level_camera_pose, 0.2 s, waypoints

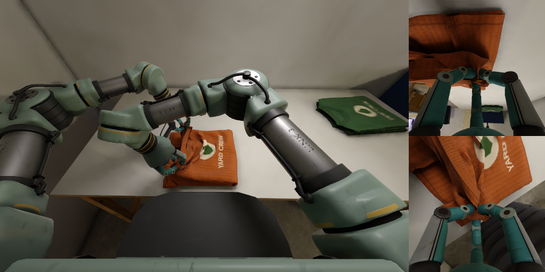R -93 429 251, 37 92 14, 52 -7 -85, 6, tips 0 -13 144, 9 4 143, -9 4 142. L -90 429 438, 37 93 -3, -46 21 86, 4, tips 0 10 143, 10 -5 143, -7 -5 143. Base. Head 0 48. Camera 1319, 0 75 67, 100 0 0
R477607313537592514552493415006t500500500i500500500m500500500 L477607359537593497454521586004t500500500i500500500m500500500 B500500500 E500500

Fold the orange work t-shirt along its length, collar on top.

R479607313536592514551493414003t500516491i480490485m520489486 L480607360536593497454521586006t500485491i480511486m520513485 B500508500
